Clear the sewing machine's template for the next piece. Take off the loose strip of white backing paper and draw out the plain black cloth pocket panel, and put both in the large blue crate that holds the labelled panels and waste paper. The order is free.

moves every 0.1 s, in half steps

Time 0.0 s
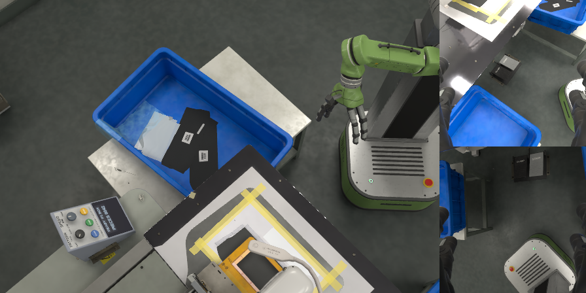C567 R581836409493586449437536569126t518426647i518574647m482574647r482426647e659803445 L668803301427567515525506597126t518574647i518426647m482426647r482574647e723763368

R501498503 L501498503
R488496498501494503500t500506500i500494500m500494500r500506500
R471492491502484508500t500512500i500489500m500489500r500511500
R448488483508472515500t500511500i500489500m500489500r500511500
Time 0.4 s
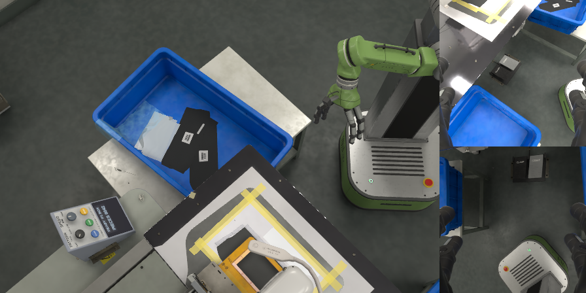C567 R577835407493587450431532565114t518435647i518565647m482565647r482435647e655804445 L668803301427567515525506597126t518574647i518426647m482426647r482574647e723762368

R425480475510460524500t500509499i500490499m500490499r500510499
R412476469511450526500t500506500i500489500m500489500r500511500
R410474465512444529500t500505500i500489500m500489500r500511500
R418472462513442530500t500505500i500488500m500488500r500512500
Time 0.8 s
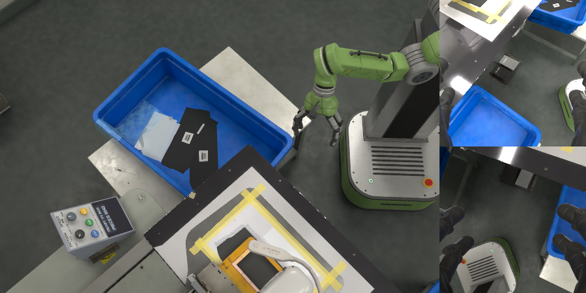C567 R558831400494589456407511535092t518444647i518552647m482552647r482448647e634805444 L668803301427567515525506597126t518574647i518426647m482426647r482574647e723763368

R428472461513442530500t500507500i500489500m500489500r500511500
R441472461513442530500t500508500i500489500m500489500r500511500
R453472461511442531500t500508500i500488500m500488500r500512500
R466470461511440531500t500509500i500488500m500488500r500512500
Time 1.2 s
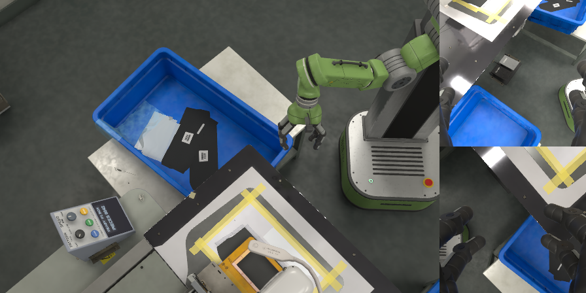C567 R547826392493592461400492498072t518452647i518540647m482540647r482460647e616804438 L668803301427567515525506597126t518574647i518426647m482426647r482574647e723763368

R477470458512440529500t500509500i500495500m500495500r500505500
R483472456513442527500t500509500i500495500m500495500r500505500
R485472453513442527500t500511500
R485472451513440527500t500504499i500491498m500491498r500509498
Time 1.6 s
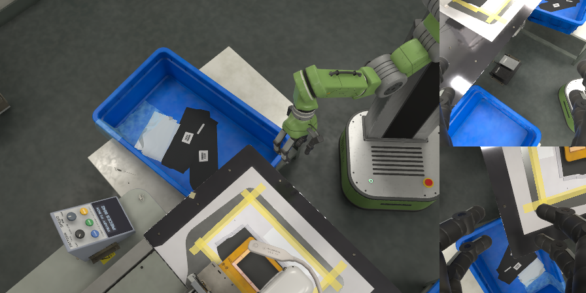C567 R541820381490594467418473449050t518466647i518532647m482532647r482468647e608801432 L668803301427567515525506597126t518574647i518426647m482426647r482574647e723763368

R488472450513440527500t500516496i500473492m500473492r500527492
R490472447513440527500t500501500i500498500m500498500r500502500
R493472446513440525500t500500501i500508502m500508502r500492502
R496472445513440525500e479480459
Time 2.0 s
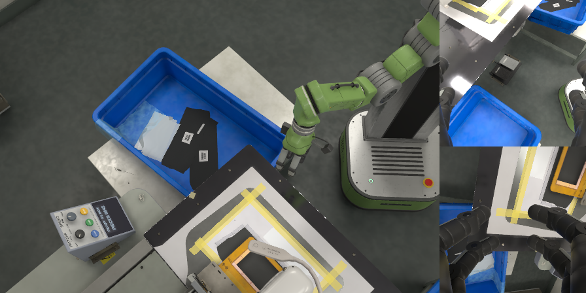C567 R538815370486595471455468417041t518470646i518526646m482526646r482474646e602799424 L668803301427567515525506597126t518574647i518426647m482426647r482574647e723763368

R498470444513440525500e485480460
R502470442513438525500
R505472444515438526500
R508472443513440525500
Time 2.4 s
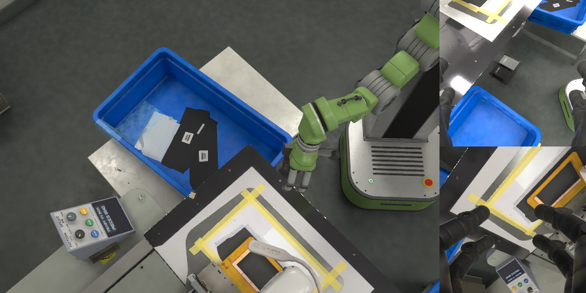C567 R538809357481595474502474403045t518469646i518530646m482530646r482470646e599795415 L668803301427567515525506597126t518574647i518426647m482426647r482574647e723762368

R510472444514440524500
R510472444514442524500
R512472445514442524500
R513474450513448523500
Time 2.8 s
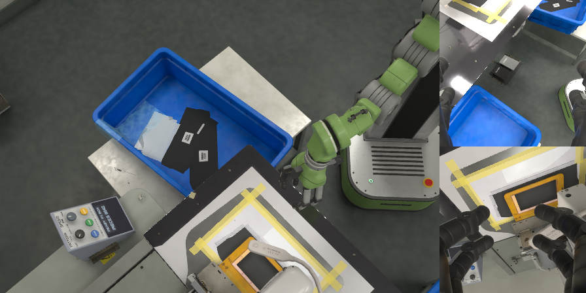C567 R540804345476594476546489412045t518469646i518530646m482530646r482470646e597792406 L668803300427567515525506597126t518574647i518426647m482426647r482574647e723763368

R513478459510456519500
R510482469509466514500
R507486479506474510500
R507490488503484506500
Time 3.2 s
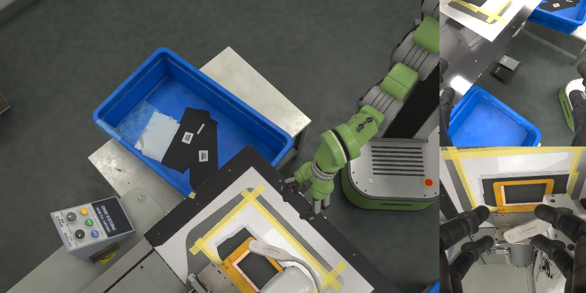C567 R541801338473593475566499425045t518469646i518530646m482530646r482470646e597790401 L668803300427567515525506597126t518574647i518426647m482426647r482574647e723763368

hold
hold
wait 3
R504496505
hold
